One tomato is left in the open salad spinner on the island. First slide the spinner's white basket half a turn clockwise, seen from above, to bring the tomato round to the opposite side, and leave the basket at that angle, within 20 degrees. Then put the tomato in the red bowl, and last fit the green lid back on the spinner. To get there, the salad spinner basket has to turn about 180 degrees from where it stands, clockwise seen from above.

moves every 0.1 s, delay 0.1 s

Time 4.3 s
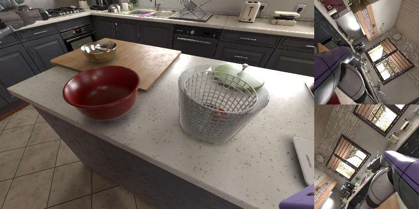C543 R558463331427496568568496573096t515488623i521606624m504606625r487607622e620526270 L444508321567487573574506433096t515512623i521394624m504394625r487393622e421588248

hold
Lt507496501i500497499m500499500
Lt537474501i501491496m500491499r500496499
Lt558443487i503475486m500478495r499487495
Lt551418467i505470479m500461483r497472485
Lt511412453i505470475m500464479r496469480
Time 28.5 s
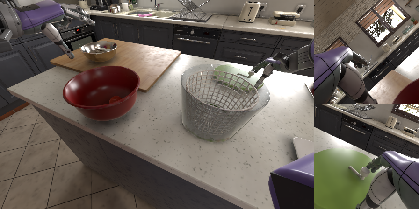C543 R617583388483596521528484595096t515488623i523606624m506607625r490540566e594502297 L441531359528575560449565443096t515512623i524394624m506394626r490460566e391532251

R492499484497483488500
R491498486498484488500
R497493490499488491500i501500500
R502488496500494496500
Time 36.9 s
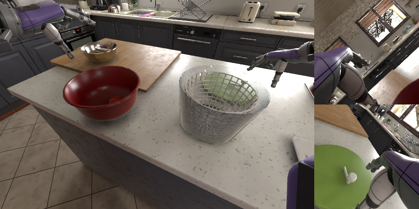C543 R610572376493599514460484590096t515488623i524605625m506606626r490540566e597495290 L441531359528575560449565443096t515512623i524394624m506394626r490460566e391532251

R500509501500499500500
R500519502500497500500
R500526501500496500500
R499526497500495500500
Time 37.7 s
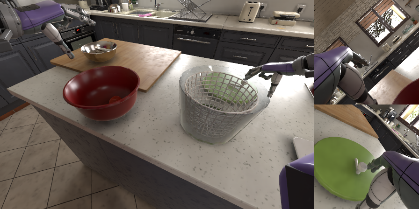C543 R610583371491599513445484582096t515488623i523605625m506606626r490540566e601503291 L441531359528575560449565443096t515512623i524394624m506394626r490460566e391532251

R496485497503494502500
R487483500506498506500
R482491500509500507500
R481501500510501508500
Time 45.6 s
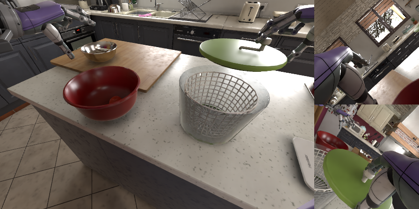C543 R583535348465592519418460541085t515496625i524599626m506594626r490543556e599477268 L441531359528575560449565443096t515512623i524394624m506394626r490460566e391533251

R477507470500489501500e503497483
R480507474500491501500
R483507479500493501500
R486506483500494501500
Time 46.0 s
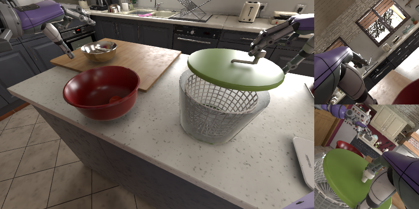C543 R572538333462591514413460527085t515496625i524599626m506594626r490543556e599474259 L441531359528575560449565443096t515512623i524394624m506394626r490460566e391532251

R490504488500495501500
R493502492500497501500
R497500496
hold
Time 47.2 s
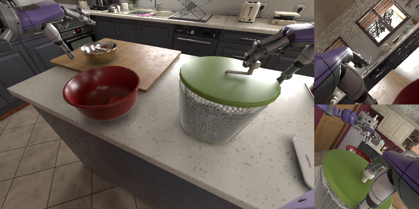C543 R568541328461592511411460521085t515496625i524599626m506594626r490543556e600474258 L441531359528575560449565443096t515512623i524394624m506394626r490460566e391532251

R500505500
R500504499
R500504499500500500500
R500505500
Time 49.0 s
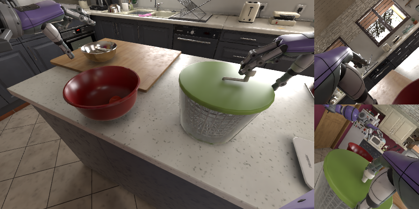C543 R568546328463592512410461520087t515496625i523600626m506595626r490543556e601475259 L441531359528575560449565443096t515512623i524394624m506394626r490460566e391532251

Rt500499500i500502500m500502500
Rt500498500i500501500m500503500
Rt500495499i500503499m500509500r500499503
Rt500495499i500504499m500509500r500499505
Rt500496499m500507499r500499505
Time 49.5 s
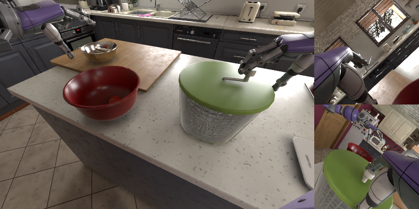C543 R568546328462592512410461520094t515492624i524603625m506599626r490543556e601476259 L441531359528575560449565443096t515512623i524394624m506394626r490460566e391532251

Rr500499506
Rr500499505
Rt500499500r500499504
hold
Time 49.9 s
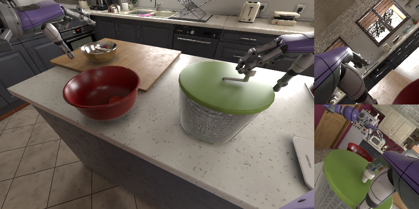C543 R568546328462592512410461520096t515489623i524604625m506606625r490541564e601476259 L441531359528575560449565443096t515512623i524394624m506394626r490460566e391532251

Rr500499501
R500499500
hold
R500497500
R500492500
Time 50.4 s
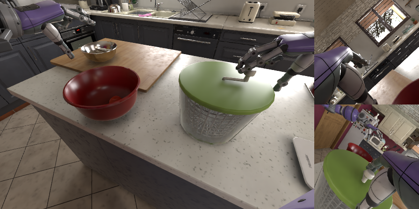C543 R568546328462592512410461520096t515488623i524604625m506606625r490540566e601475259 L441531359528575560449565443096t515512623i524394624m506394626r490460566e391532251

R500484500
R502476500500500501500
R508471498501500505500
R520471495502500511500
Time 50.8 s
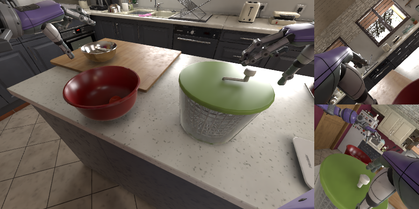C543 R568539328462592512411460520096t515488623i524604625m506606625r490540566e599473257 L441531359528575560449565443096t515512623i524394624m506394626r490460566e391532251

R529475493503500516500
R529482494504500516500
R524488495503500513500
R516492496502500510500
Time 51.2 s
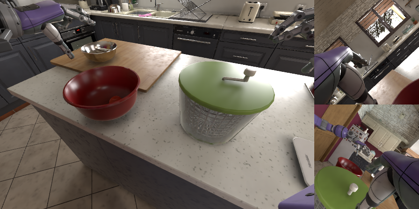C543 R578528326445582516420442518096t515488623i524604625m506606625r490540566e606479252 L441531359528575560449565443096t515512623i524394624m506394626r490460566e391532251

R510496497501500506500
R505499499
R501500500500500501500
hold
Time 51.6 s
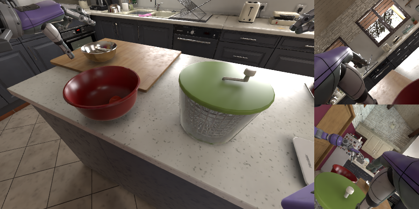C543 R583525325437575518427434517096t515488623i524604625m506606625r490540566e609483251 L441531359528575560449565443096t515512623i524394624m506394626r490460566e391532251

hold
hold
hold
hold
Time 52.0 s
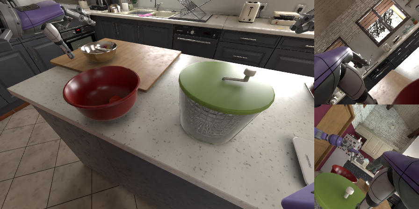C543 R583525325436575518427434517096t515488623i524604625m506606625r490540566e610483251 L442531359528575560449565443096t515512623i524394624m506394626r490460566e391532251

hold
hold
hold
hold
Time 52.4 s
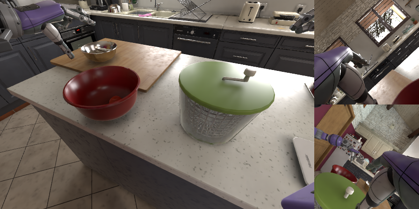C543 R583525325436575518427434517096t515488623i524604625m506606625r490540566e610483251 L441531359528575560449565443096t515512623i524394624m506394626r490460566e391532251

done
